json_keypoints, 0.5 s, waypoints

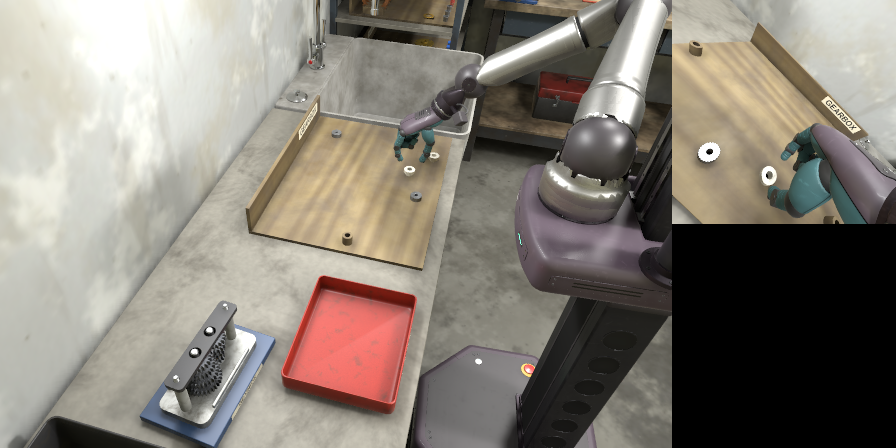R 373 -294 922, 0 0 -100, 99 11 0, 24, tips 15 20 124, 16 74 125, 6 44 74, -10 40 66, -21 39 60. Base. Camera 357 810 1697, 13 -72 -68, -98 -20 1
{"arm": {"points": [372.9, -294.4, 1042.3, 350.8, -296.5, 922.3, 394.7, -291.6, 922.3], "thumb": [14.9, 19.5, 124.0], "index": [15.6, 73.8, 125.1], "middle": [6.2, 43.7, 74.4], "ring": [-9.6, 39.8, 66.1], "little": [-20.9, 39.2, 59.5]}, "base": [0.0, 0.0, 0.000]}

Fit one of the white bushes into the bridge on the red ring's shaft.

{"arm": {"points": [373.7, -291.9, 1010.2, 352.0, -293.9, 890.2, 395.1, -289.2, 890.2], "thumb": [15.0, 19.3, 124.0], "index": [15.5, 74.0, 125.1], "middle": [6.8, 43.8, 74.1], "ring": [-9.6, 39.7, 66.0], "little": [-21.5, 39.2, 59.6]}, "base": [-0.2, -0.1, 0.000]}
